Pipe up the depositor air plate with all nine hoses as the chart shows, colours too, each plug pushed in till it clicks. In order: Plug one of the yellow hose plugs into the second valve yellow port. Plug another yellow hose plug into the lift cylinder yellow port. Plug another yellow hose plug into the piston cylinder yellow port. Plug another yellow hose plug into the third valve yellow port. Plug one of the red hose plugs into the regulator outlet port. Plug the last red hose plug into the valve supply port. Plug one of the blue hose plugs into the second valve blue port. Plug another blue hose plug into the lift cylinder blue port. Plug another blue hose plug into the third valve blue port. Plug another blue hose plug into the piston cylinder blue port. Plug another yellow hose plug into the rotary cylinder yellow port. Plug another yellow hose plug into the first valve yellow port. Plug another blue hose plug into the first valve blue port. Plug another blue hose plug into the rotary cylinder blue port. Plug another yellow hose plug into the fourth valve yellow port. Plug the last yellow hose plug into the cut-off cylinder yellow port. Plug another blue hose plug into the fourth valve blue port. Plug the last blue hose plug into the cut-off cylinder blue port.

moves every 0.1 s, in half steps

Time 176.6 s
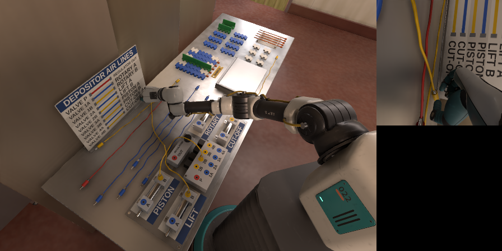C554 R464707442486567573402500481011t517528606i517565608m507543574r490540566l479539559e566649384

R503518497
hold
R504496498502500499500
R501496497
hold
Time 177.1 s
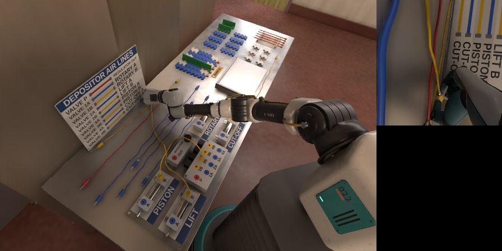C554 R464708442486566574402500481011t517528606i517565608m507543574r490540566l479539559e564651382

hold
hold
hold
R503494497t500500501
R506494498
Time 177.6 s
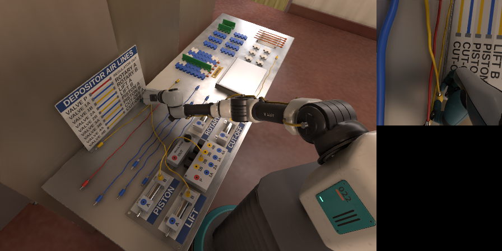C554 R464708442486566574402500481011t517528606i517565608m507543574r490540566l479539559e564651382

hold
hold
hold
Rt500505499i501495500
hold
Rt500504500i500495500
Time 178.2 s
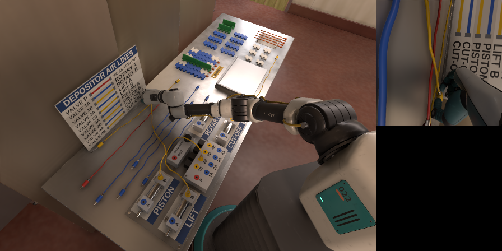C554 R465708442486566574402500481005t517532606i518561608m507543574r490540566l479539559e565651382

Rt500502500i500495500
Ri500495500
Rt500498499i500499499
R501496497t501502498i501497497m500500499r500501499l500500499
Rt501507497i501494496m500500497r500500497l500500497
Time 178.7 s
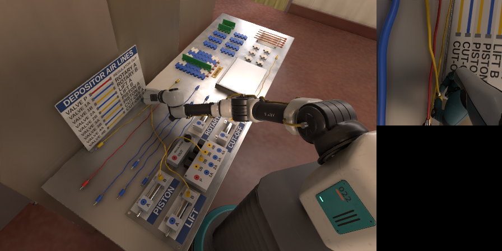C554 R465708442486566574402500481003t518533606i519558607m507543573r490540565l479540558e565651382

R501494497t501508496i501493496
R501486497t501509496i502491496m500500497r500500497l501500498
R501476497m500500497r500500497l501501498
R501456497m500500497r500500497l501501498
R501436491498500501500m500500497r500500497l500500498
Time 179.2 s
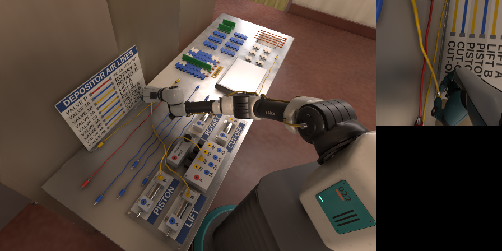C554 R464703442486566574402500481002t518534606i519558608m507543568r490540560l479540554e566649384

R493420468493504503500m500500497r500500497l500500498
R483416440488506507500
R475424409482510510500m500500497r500501498l500501498
R472438392479510511500
R473458379474512511500
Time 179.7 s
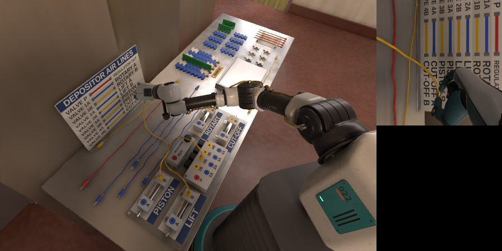C554 R460687425485573566401492488002t518534606i519558608m507543564r491541557l479541552e570642391

R478476375470514512500m500501499r499501499l500501499
R485486372469516513500
R494488370467516514500
R502482371466516512500m500501500r500502499
R511474372466518512500
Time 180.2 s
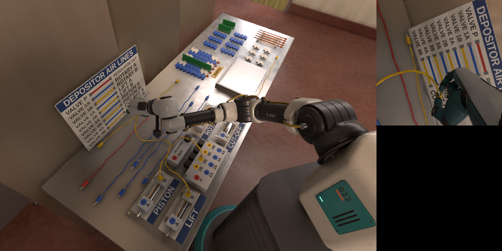C554 R457684394484587547402480504003t518534606i519558608m507545563r490542556l478542551e568652382

R521462379465518510500
R529452384465516510500
R541442390467514509500
R549440395469514509500
R558438400473514507500
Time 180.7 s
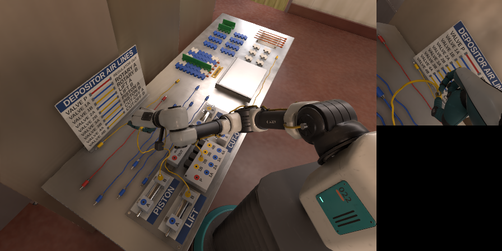C554 R466673367481595525406475523003t518534606i519558608m507545563r490543556l478542551e570659375

R563438407476512504500
R564444419479510502500
R555452436486508502500
R536470461492504501500
R516486480
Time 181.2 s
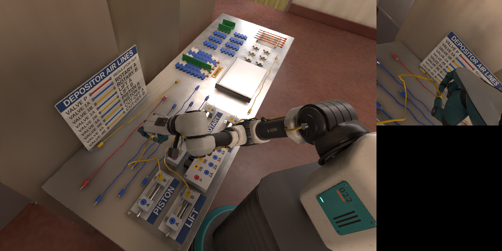C554 R478662351479597514408476532003t518534606i519558608m507545563r490543556l478542551e571667364

hold
hold
hold
hold
hold
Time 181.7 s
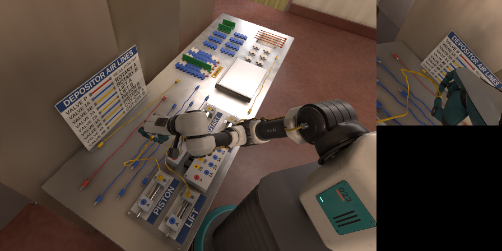C554 R478663351480597514408476532003t518534606i519558608m507545563r490543556l478542551e571667364

R498498496
R498498496
hold
hold
hold
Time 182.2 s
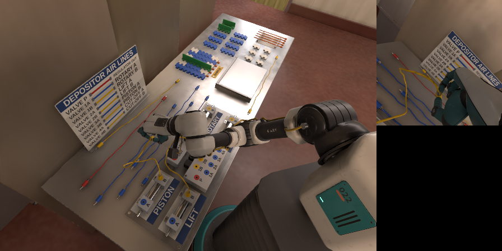C554 R477663351480597514408476532003t518534606i519558608m507545563r490543556l478542551e570667363

hold
hold
hold
hold
B499500499
B496503490
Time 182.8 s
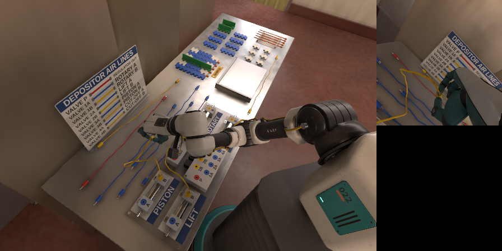C554 R477663351480597514408476532003t518534606i519558608m507545563r490543556l478542551e571667363

B489508473
B482514455
B476518443
B474520437
B475520439
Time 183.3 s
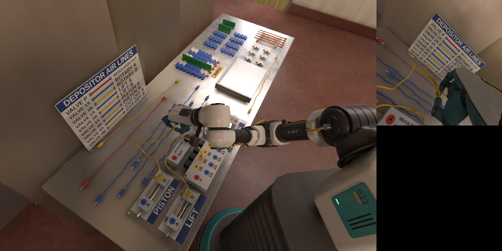C554 R501663366482597517414476546003t518534606i519558608m507545563r490543556l478542551e594667363

B479516448
B485511464
B493505483
hold
hold
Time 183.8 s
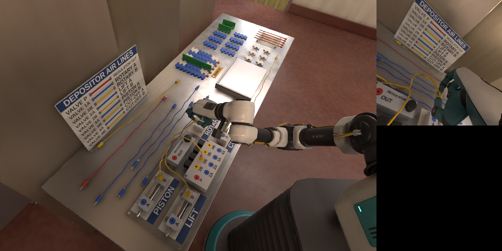C554 R518663373484597518420476555003t518534606i519558608m507545563r490543556l478542551e610667361

hold
hold
hold
hold
hold
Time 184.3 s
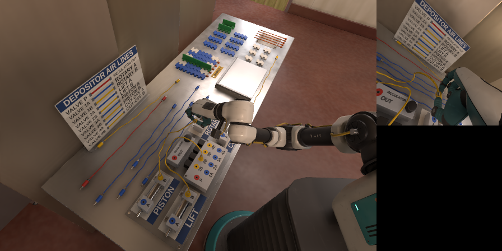C554 R518663373484597518420476555003t518534606i519558608m507545563r490543556l478542551e610667360

hold
hold
hold
hold
R522500476486508511500
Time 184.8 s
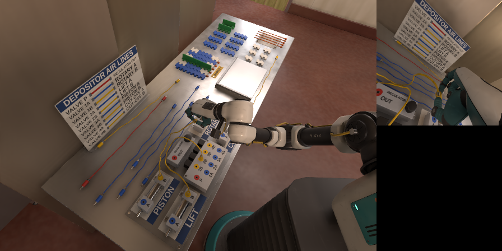C554 R517663373484597518420476555003t518534606i519558608m507545563r490543556l478542551e610667360

R542506457470518521500t502508496i501490494
R556518449459524529500
R553528454455526533500
R543538464453528534500
R535548467450528534500
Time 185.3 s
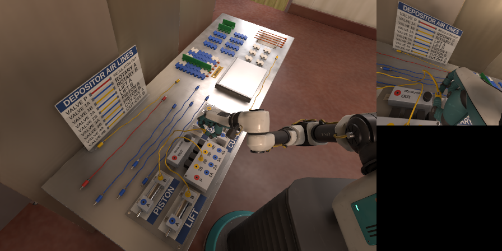C554 R526667364467594497434479572003t520533606i518558608m507545563r490543556l478542551e631663365

R526560478452528532500
R519570482453526531500
R511576489461524528500
R507576492469518522500
R501566494481510512500t499508496i502491495
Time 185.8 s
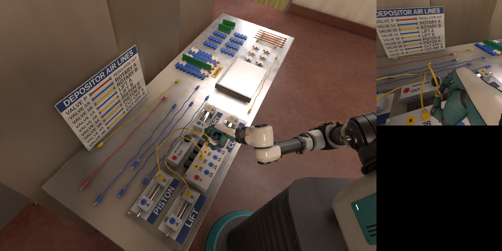C554 R531683359440576475456495590003t520533606i518558608m507545563r490543556l478542551e650661359

R500552497
R496528498
hold
hold
hold
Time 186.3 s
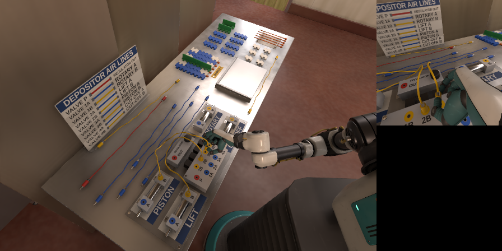C554 R531691359438574473457498590003t519534606i519558608m507545563r490543556l478542551e651663354

hold
hold
hold
R497498500
hold
hold
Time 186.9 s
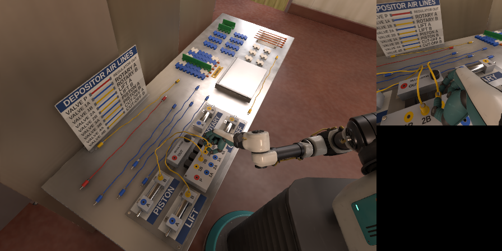C554 R531691359438574473457498590003t519534606i519558608m507545563r490543556l478542551e651663355

hold
R499502498506500495500
R499508498511500491500
R498510497509500493500
R499510496
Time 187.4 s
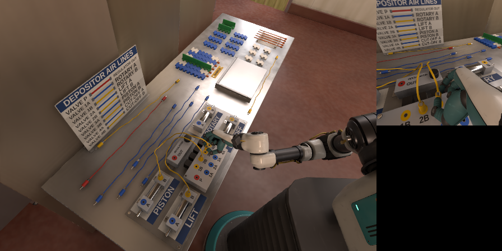C554 R531692360441577476457495590003t519534606i519558608m507545563r490543556l478542551e650665351

R498508497
R499508498
hold
hold
hold
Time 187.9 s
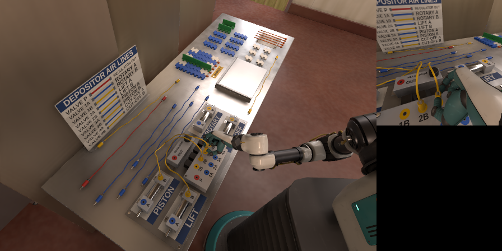C554 R531694360441578477457495590003t519534606i519558608m507545563r490543556l478542551e650666350

hold
hold
hold
Rt500509496i501491495
R498498497t500505498i500496499
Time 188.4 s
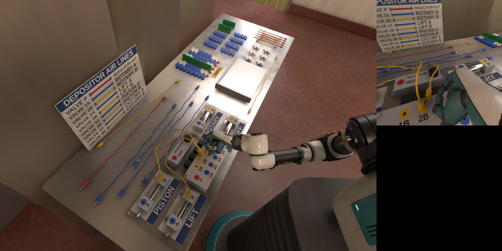C554 R531694360441578476457495590000t518539604i520551604m507545563r490543556l478542551e650666350

hold
Rt499500502i500500503m499498511r500497510l501497509
Rt499502503
Ri500500502r500499508
Rt500501500m500501503
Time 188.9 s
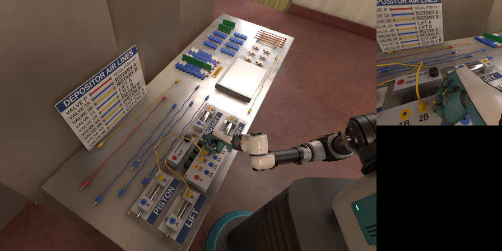C554 R531694360441577476457495590000t517540607i519552608m506543574r490540566l479539560e650666350

Rt500502498i500497499m500501499r500500499l500500499
Ri500496498m500500498r500500498l500500498
Rt500501499i500499499r500500498
Rt500496500i499506500m501500500r500501500
Rt500490501i498513500m500500502r500500502l500500501
Rt500489500i498513500l500500502
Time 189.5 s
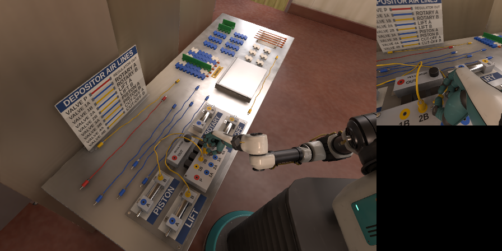C554 R531694360441578476457495590004t517533607i518560608m506543573r490540565l479539559e650666350

Ri499508500
hold
hold
hold
R502484499
R507460499
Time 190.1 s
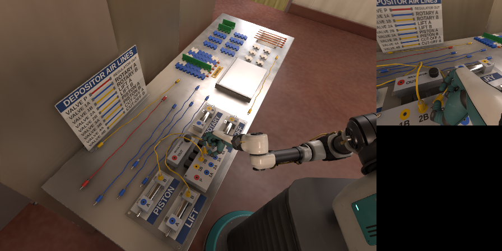C554 R531692360441577476457495590011t517528606i517565608m506543574r490540566l479539560e650666350

R514446505
R518446506
R516462505
hold
hold
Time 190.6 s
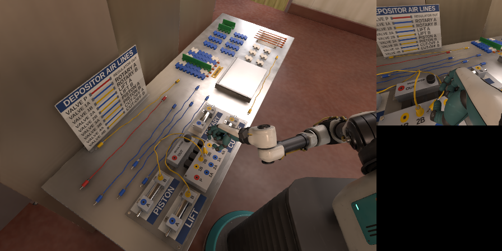C554 R535684361441577476457495590011t517528606i517565608m506543574r490540566l479539560e653656364

hold
hold
hold
R498500497
hold
hold
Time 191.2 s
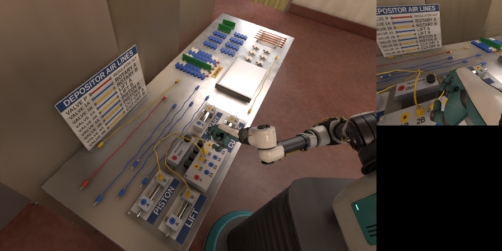C554 R535684361441577476457495590011t517528606i517565608m506543574r490540566l479539560e653657363

hold
R496498495 B500500499
R492498493 B500500497
R490498490500498500500 B500500494
R486498485500496500500 B500500491
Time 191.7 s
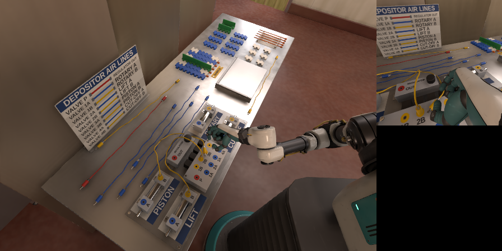C554 R535684361441577477458495590011t517528606i517565608m506543574r490540566l479539560e653659361

R484498482500494500500 B501501488
R480498478500494500500 B501501485
R477500475500492500500 B501500483
R473498473500492500500 B500500481
R472498474500490500500 B500501479
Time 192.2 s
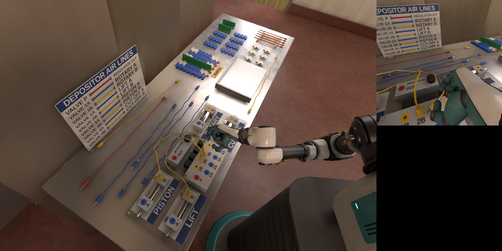C554 R535684361441577477458495591011t517528606i517565608m506543574r490540566l479539560e653666350

R471498470500490500500 B501501477
R469498466501490501500 B501501476
R467498468501490501500 B501501476
R468498467500490500500 B501501476
R470498468500490500500 B501500476
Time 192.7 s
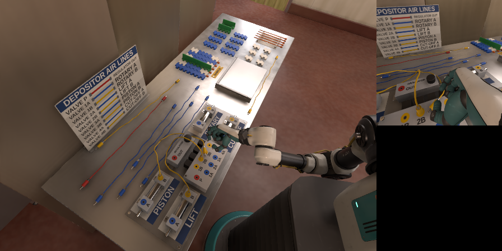C554 R535684361441577477458495591011t517528606i517565608m506543574r490540566l479539560e650673335

R470498468500490500500 B501500476
R472498471501490499500 B501500478
R473496473500490500500 B501501479
R474498475500492500500 B500501481
R478498476500492500500 B500501483
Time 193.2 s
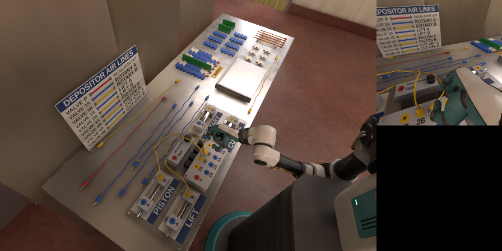C554 R535684361441577477458495591011t517528606i517565608m506543574r490540566l479539560e645676324

R482498480 B500500486
R486496486500494500500 B501500489
R489498489 B501500492
R492498491 B500500494
hold
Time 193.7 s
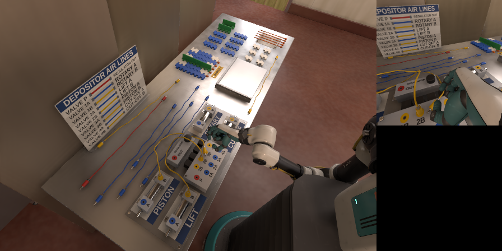C554 R535684361441577477458495591011t517528606i517565608m506543574r490540566l479539560e643677318

hold
hold
hold
hold
R491510508501494498500
R485520516502484497500
